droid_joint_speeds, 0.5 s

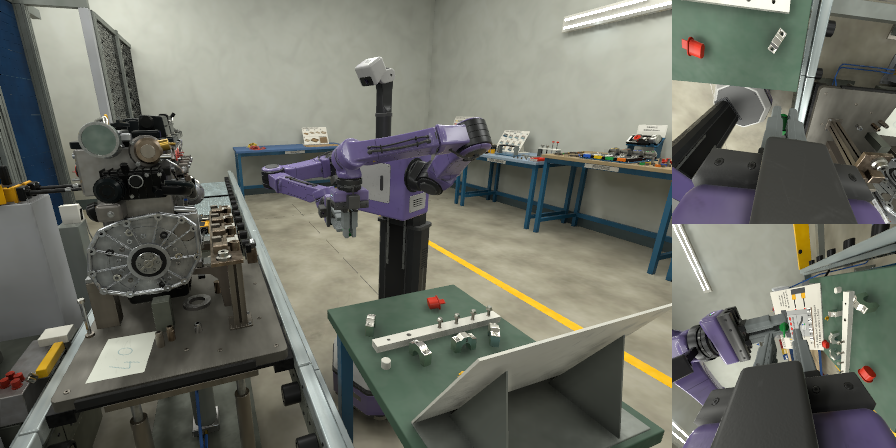R joints 85 24 84 116 -9 38 -14, 464 175 271, 50 85 -15, -8 -13 -99, 26. L joints 139 46 47 101 91 97 -109, 498 243 267, 0 -1 -100, 87 -50 1, 10. Torso joints 666. Base. Camera 1169 886 587, -66 -69 -30, -72 70 -2

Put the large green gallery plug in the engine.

[0.00, -0.06, 0.00, -0.07, 0.01, -0.01, 0.00, 0.73, 0.00, -0.01, -0.01, -0.01, 0.00, 0.01, 0.00, 1.00, 0.000, 0.000, 0.000, 0.000]
